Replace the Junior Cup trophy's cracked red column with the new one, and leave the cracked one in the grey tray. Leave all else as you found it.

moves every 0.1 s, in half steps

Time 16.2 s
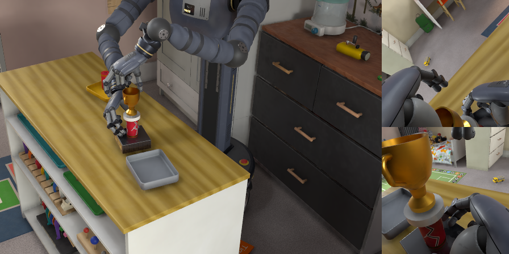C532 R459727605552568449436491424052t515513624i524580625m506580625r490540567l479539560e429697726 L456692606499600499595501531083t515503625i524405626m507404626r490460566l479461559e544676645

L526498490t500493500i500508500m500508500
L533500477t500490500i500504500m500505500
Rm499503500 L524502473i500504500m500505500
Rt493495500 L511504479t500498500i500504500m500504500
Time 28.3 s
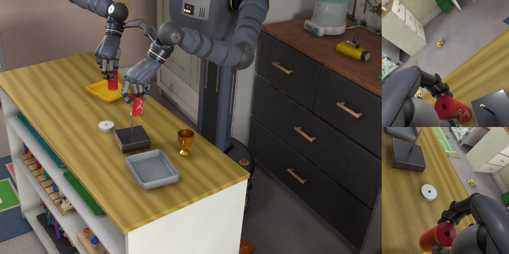C532 R441708663500600500471500404029t515525624i524569625m506569625r490541558l479540552e397662750 L469693592500600500584500554029t515474624i524431625m507430625r491459557l479459552e551677644

R534468404499492499500i498489497r500501499l500501499e539480415 L547562427m499510497r499499499
R534466404497492500500t502520494m500491497 L545566431
R534468404499492501500r499501499l500501499 L542566437
R534466404499492501500r499501499 L538560443r500498499l500499499
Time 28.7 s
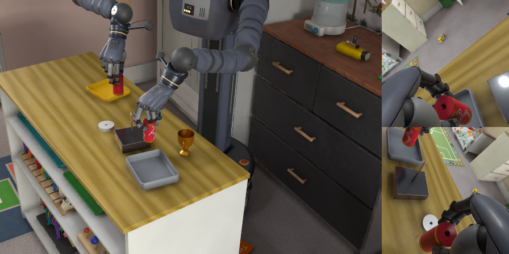C532 R448701642500600500477500403028t515526624i524569625m506569625r490542557l478541551e407657732 L479707577500600500584500554028t515474624i524431625m506431625r490458556l478459551e553679643

R534468404500492500500 L526552463
R532468405499492499500 L512540483
R533468407497494500500 L503520497
R532468405497494500500 L500504500
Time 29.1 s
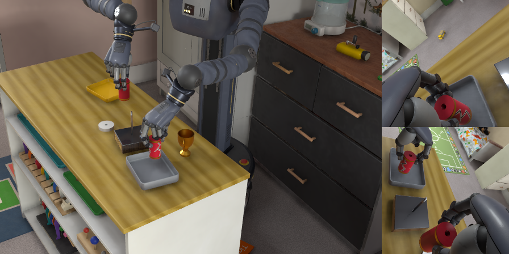C532 R456695621500600501482501402028t515526624i524569625m506569625r490542556l478541551e422654716 L482716572500600500584500554028t515474624i524431625m506431625r490457556l478458550e553680644

R533474407499492501500
R530486415499492501500
R521500440e575486461
R510514466e543494482
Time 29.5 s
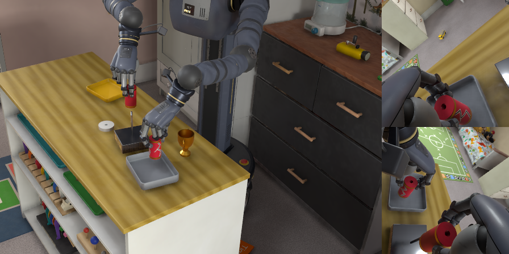C532 R462691604500600501487501401028t515526624i524569625m506569625r490542556l478541551e441650705 L483716571500600500584500554028t515474624i524431625m506431625r490457556l478458550e553680644

R501512486497500500500
hold
hold
hold
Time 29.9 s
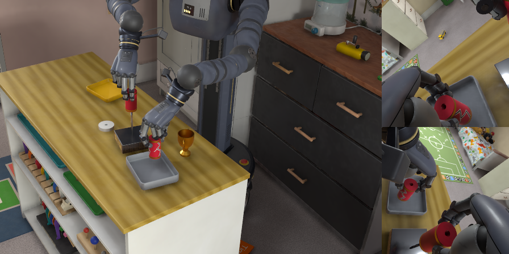C532 R462693602500600500487500401028t515526624i524569625m506569625r490542556l478541551e444651704 L482716572500600500584500554028t515474624i524431625m506431625r490457556l478458550e553680644

hold
R499504501499500499500
R499510501496500496500
R499512501
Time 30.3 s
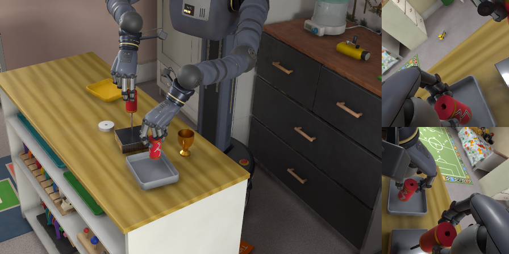C532 R462694602502600499487499401028t515526624i524569625m506569625r490542556l478541551e442651704 L482716571500600500584500554028t515474624i524431625m506431625r490457556l478458550e553680644

R499510501
R500510500
R501510501
R501506501501500499500
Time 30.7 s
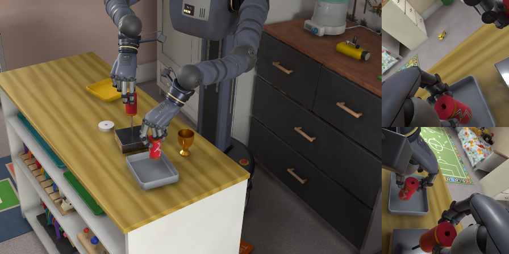C532 R462697602502600498487499401028t515526624i524569625m506569625r490542556l478541551e441653704 L482716571500600500584500554028t515474624i524431625m506431625r490457556l478458550e553680644

hold
R500498500
hold
R501500501 L501502501
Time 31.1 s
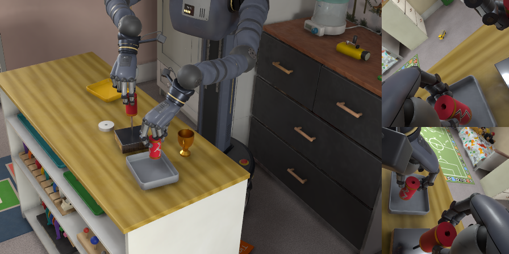C532 R462697602503600499487499401028t515526624i524569625m506569625r490542556l478541551e442653704 L482716571500600500584500554028t515474624i524431625m506431625r490457556l478458550e553680644

R501516501 L500512500
R499536501 L500524500
R500556500 L499532501
R500564500 L500534500
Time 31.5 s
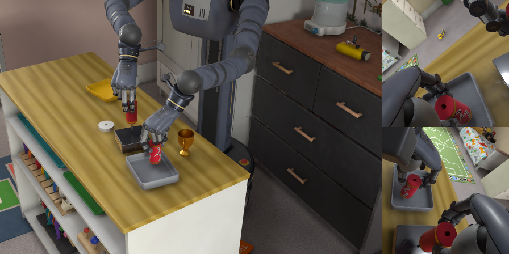C532 R462706602503600499487499401028t515526624i524569625m506569625r490542556l478541551e442657704 L482721572500600500584500554028t515474624i524431625m506431625r490457556l478458550e552682645

R500564500 L500526500
R500554500 L501516501t501485496i499508498m500507498
R501540501 L500508503t500495499i499503499m500502499
R500524503t502515496i499491498m500493498 L500504500t500501500i500499500m500499500
